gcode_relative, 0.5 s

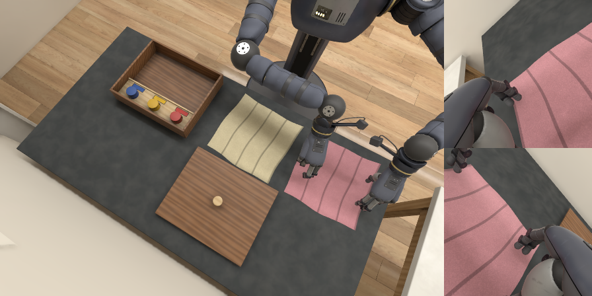R 599 100 43, 1 -1 -100, 99 14 1, 72, tips 15 5 125, 24 92 126, 6 91 125, -10 40 65, -21 39 59. L 634 300 42, 1 2 -100, -99 12 -1, 74, tips 15 -3 124, 24 -93 126, 6 -92 125, -10 -40 66, -21 -39 59. Base. Camera 922 -104 870, -30 -11 -95, -35 94 1

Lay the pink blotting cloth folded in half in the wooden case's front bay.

T1 G91 G1 X-0.5 Y0.6 Z-26.8 A0.0 B0.0 C0.0 S73.8
T1 M100 (thumb) 0.0 -1.4 -0.9
T1 M100 (index) -0.1 -0.7 -0.9
T1 M100 (middle) 0.0 -0.5 0.8
T1 M100 (ring) 0.3 -0.1 1.1
T2 G91 G1 X-0.7 Y0.2 Z-26.9 A0.0 B0.0 C0.0 S73.7
T2 M100 (thumb) 0.0 2.4 0.0
T2 M100 (middle) 0.0 -1.0 0.0
T2 M100 (little) -0.1 0.0 1.2
